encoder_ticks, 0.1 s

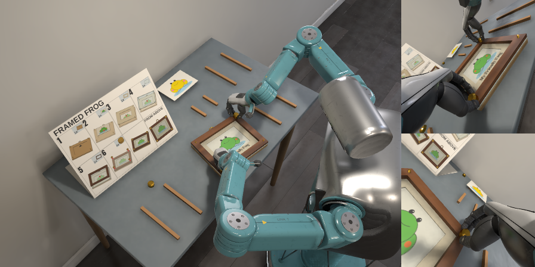R joints 116 51 -109 127 53 -85 103, 517 -230 47, 1 0 -100, 92 -39 1, 15, tips 12 31 124, 24 59 125, 6 63 125. L joints 122 32 -115 119 65 -42 54, 490 35 48, 0 0 -100, -69 73 0, 15, tips 20 -32 124, 24 -64 126, 5 -59 125. Torso joints 189. Base. Camera 320 742 1234, 20 -56 -80, -94 -33 -1
3362,2627,811,3490,2652,1080,3225,15,12,31,124,24,59,125,6,63,125,3436,2409,735,3399,2785,1568,2667,15,20,-32,124,24,-64,126,5,-59,125,189,0,0,2048

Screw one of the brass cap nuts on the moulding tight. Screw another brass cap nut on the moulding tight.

3364,2647,810,3497,2643,1115,3172,2,10,34,123,24,57,124,6,61,125,3430,2403,747,3412,2748,1523,2747,1,19,-35,123,24,-62,125,5,-58,124,190,0,0,2048
